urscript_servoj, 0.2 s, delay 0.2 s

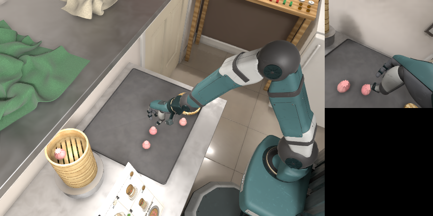R joints 1 28 126 -14 17, 568 16 106, 7 18 -98, 97 -25 3, 10, tips 15 29 124, 16 65 126, 6 43 74. Torso joints 691. Base. Camera 300 545 1016, 24 -54 -81, -87 -49 7
servoj([0.0162, 0.4842, 2.2074, -0.2469, 0.3019])
rq_move(227)
set_thumb([0.015, 0.029, 0.124])
set_index([0.016, 0.065, 0.126])
set_middle([0.006, 0.043, 0.074])
set_torso([0.691])
set_base([0.000, 0.000, 0.0000])

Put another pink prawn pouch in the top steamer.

servoj([0.0328, 0.5586, 2.2034, -0.3216, 0.2911])
rq_move(225)
set_thumb([0.015, 0.028, 0.124])
set_index([0.016, 0.065, 0.125])
set_base([0.000, 0.000, -0.0001])
